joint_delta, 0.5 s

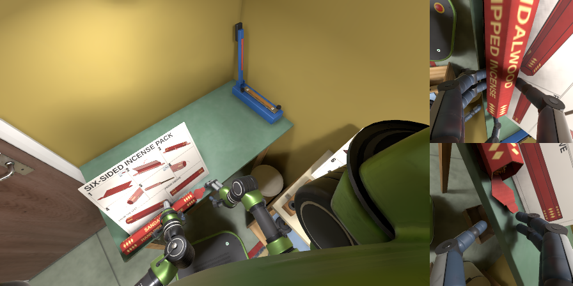R joints -4 -29 116 24 -87 -15, 371 -94 818, 59 49 -64, 75 -4 66, 49, tips 0 -34 145, 12 32 146, -12 33 147. L joints -66 -33 121 -67 -75 -82, 334 75 856, 46 -6 -88, 85 29 43, 43, tips 0 30 145, 12 -30 147, -12 -30 147. Torso joints 668. Base. Head -20 57. Camera 129 -24 1661, 49 -19 -85, -34 -94 1

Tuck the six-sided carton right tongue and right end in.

R485496501504510513501t500500500i500500500m500500500 L500500500501500499486t500491498i500508498m500508498 B500500500 E499500
